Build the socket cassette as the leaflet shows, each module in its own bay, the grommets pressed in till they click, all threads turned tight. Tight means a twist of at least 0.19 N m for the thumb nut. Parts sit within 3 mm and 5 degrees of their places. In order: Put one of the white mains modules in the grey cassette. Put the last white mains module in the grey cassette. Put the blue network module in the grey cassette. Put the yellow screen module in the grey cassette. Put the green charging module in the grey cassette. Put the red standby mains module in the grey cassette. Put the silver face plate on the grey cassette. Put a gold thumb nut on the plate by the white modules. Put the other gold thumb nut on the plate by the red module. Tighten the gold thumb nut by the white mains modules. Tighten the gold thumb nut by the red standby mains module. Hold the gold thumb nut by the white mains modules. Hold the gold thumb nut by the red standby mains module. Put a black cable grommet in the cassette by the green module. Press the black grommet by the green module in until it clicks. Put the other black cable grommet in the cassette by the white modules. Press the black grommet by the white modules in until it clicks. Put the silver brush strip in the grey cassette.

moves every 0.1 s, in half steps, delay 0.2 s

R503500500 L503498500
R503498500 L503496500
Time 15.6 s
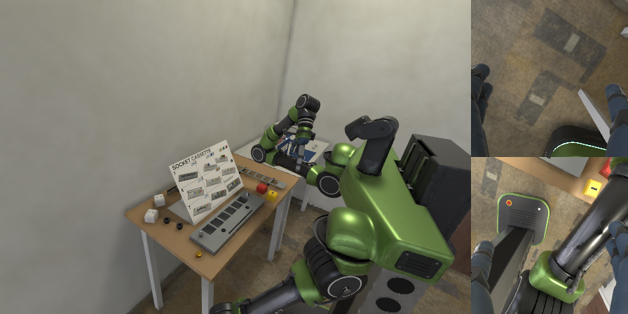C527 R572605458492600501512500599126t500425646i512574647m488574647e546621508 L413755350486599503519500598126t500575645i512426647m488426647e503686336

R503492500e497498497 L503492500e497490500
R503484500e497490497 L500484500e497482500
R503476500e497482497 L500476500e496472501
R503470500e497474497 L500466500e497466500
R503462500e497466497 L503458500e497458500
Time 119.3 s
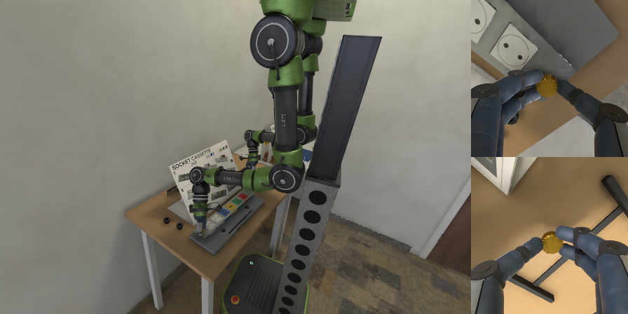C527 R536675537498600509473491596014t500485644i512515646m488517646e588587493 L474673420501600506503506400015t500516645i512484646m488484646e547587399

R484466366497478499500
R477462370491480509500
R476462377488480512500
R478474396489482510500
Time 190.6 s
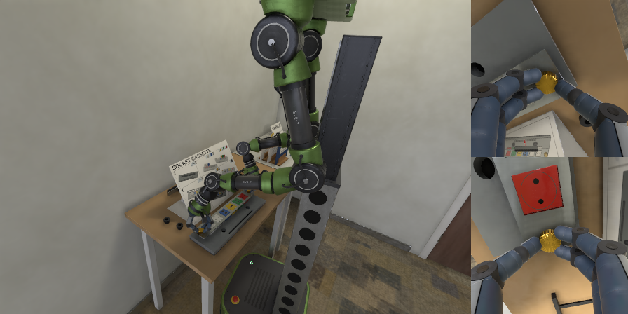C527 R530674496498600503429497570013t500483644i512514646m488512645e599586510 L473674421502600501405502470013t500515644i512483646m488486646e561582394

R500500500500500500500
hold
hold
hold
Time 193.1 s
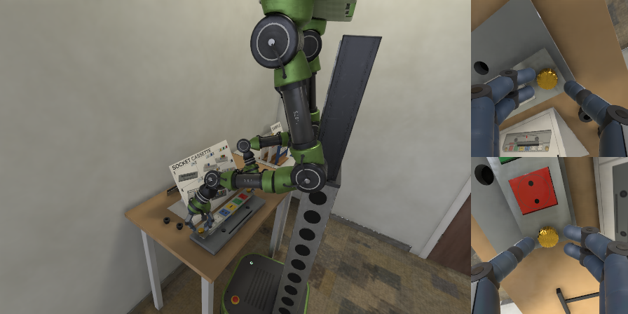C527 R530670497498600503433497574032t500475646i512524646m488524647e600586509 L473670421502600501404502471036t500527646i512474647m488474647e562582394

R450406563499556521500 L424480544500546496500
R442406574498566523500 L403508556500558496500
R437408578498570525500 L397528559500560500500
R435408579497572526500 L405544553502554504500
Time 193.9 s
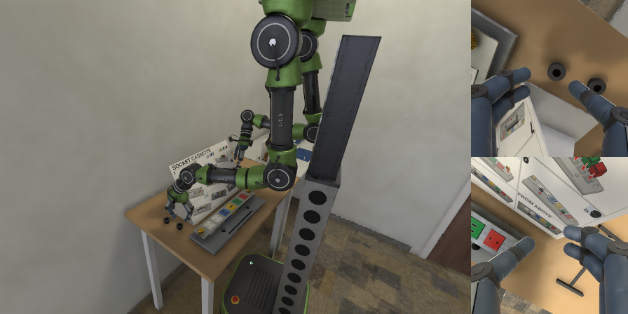C527 R511638519477597508496491600032t500475646i512524646m488524647e603584496 L449671435504600499402504520043t500531645i512471647m488470647e543588403

R437410578489566529500
R437410578488564530500
R437410578488562530500 L502500499
R441412576487558528500
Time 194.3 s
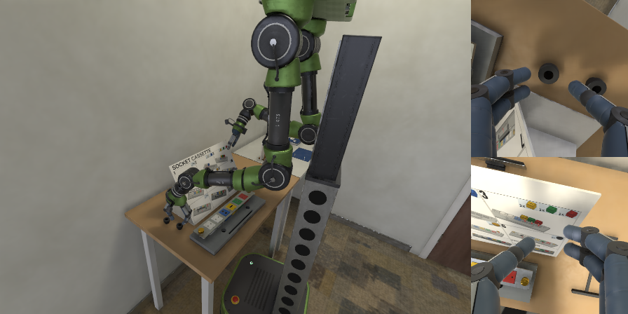C527 R499621534465593514541502591032t500475646i512524646m488524647e595586494 L447675436503600500403503524043t500531645i512471647m488470647e539589404

R447420567488552526500
R458438553490540522500
R472456535494528516500
R486478518498516510500
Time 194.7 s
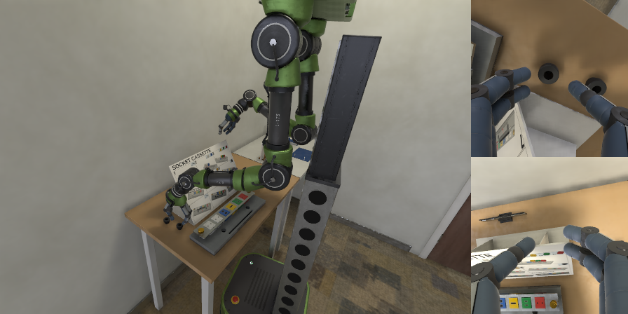C527 R490608545458589519564515575032t500475646i512524646m488524647e589587496 L447675436503600500403503524043t500531645i512471647m488470647e539589404

R496490506
hold
R502498499500500500500
hold
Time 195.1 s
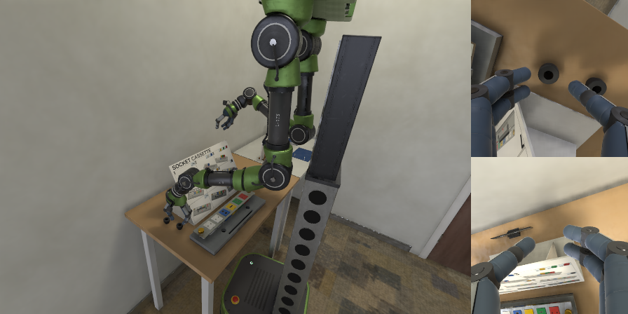C527 R487604549455587521570520568032t500475646i512524646m488524647e587588497 L447675436503600500403503524043t500531645i512471647m488470647e539589404

hold
L502506499
L502516499
L502530499
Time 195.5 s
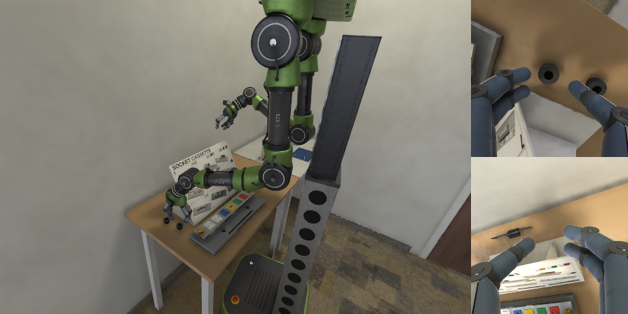C527 R487604549455587521570520568032t500475646i512524646m488524647e587588498 L447675436503600500403503524043t500531645i512471647m488470647e539589404

L501540502
L501540502
L501532502t500496500i500505500m500505500
L502518499t500488500i500513500m500513500
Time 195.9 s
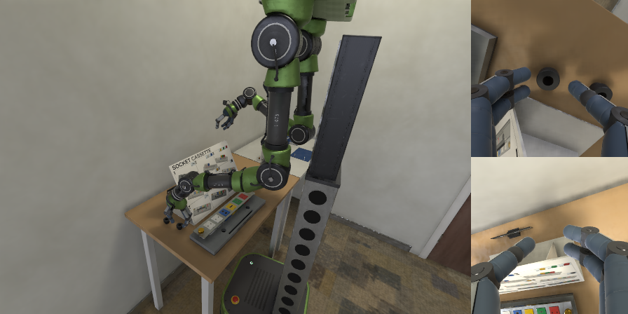C527 R487604549455587521570520568032t500475646i512524646m488524647e587588498 L447681436503600499403503524043t500531645i512471647m488470647e537589405

Lt500488500
Lt500497500i500502499m500502499
Lt500494498i500506498m500506498
Lt500486495i500511496m500511496
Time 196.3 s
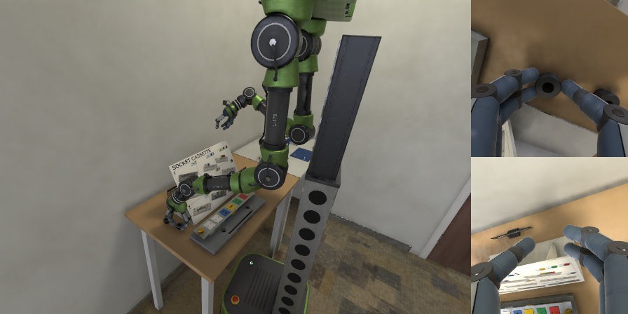C527 R487604549455587521570520568032t500475646i512524646m488524647e587588498 L447684436503600499403503524024t500521646i512481647m488480647e536589406

Lt500479491i500517494m500517494
Li500516494m500516494
L501498502500498500500t500481492i500516494m500516494
L503494505502494499500
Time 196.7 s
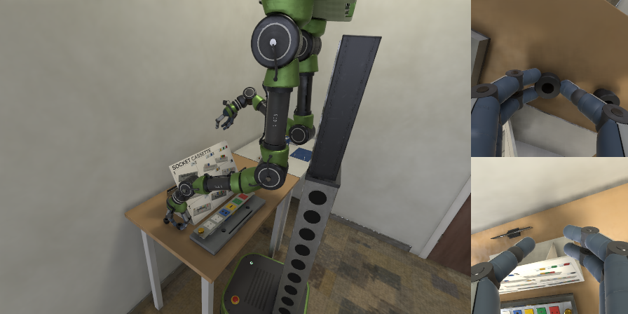C527 R487604549455587521570520568032t500475646i512524646m488524647e587588498 L447683436503600500403503524020t500519644i512482646m488481646e536589406

L504488509506490499500
L510470507510486498500
L519452502509484496500
L537434494503484496500
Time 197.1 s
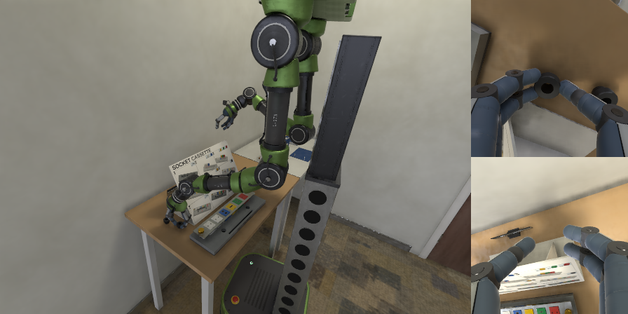C527 R487604549455587521570520568032t500475646i512524646m488524647e587588498 L447682437503600502402503520020t500518644i512482646m488481646e536589406

L561430489496486497500
L586438495492486497500
L604450509492484497500
L614464531495480498500
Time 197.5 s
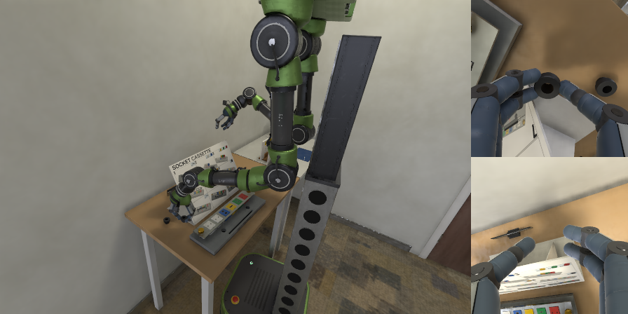C527 R487604549455587521570520568032t500475646i512524646m488524647e587588498 L456671436505600503401505510020t500518644i512482646m488481646e546587400

L617472547498476501500
L614480560501472502500
L610484566503468501500
L609486568506462499500
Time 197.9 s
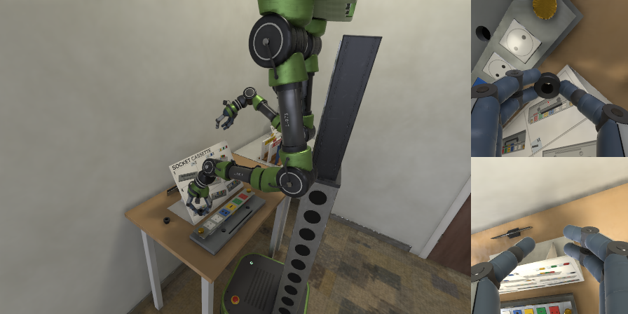C527 R487604549455587521570520568032t500475646i512524646m488524647e587588498 L473666442505600501400505499020t500518644i512482646m488481646e552585390

L612486569508456498500
L614492566507450497500
L617498562504448494500
L619510557499448494500
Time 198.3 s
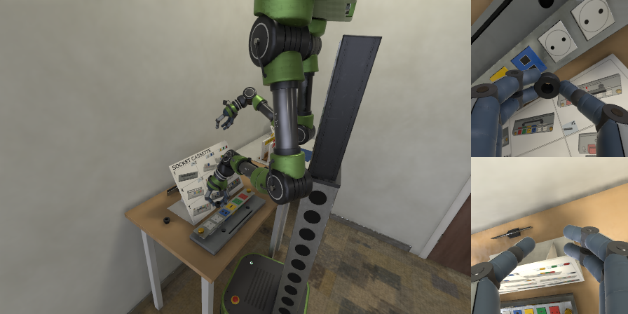C527 R487604549455587521570520568032t500475646i512524646m488524647e587588498 L494663455503600506404504473020t500518644i512482646m488481646e538584378

L620520554497450493500
L615532552493456494500
L606538552491462495500
L586540544491472495500
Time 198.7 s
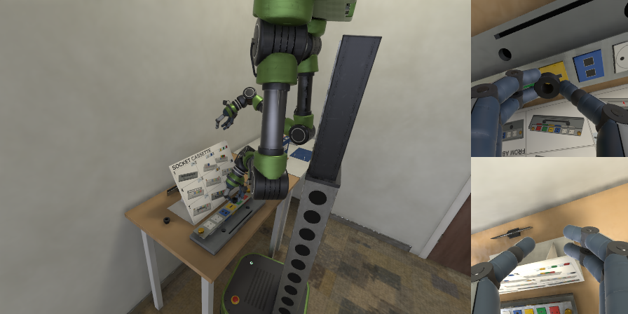C527 R487604549455587521570520568032t500475646i512524646m488524647e587588498 L512665463503600507414506449020t500518644i512482646m488481646e529586383

L564540532494482496500
L537538518496490497500t500483493i500517494m500517494
L517534508
L507526501
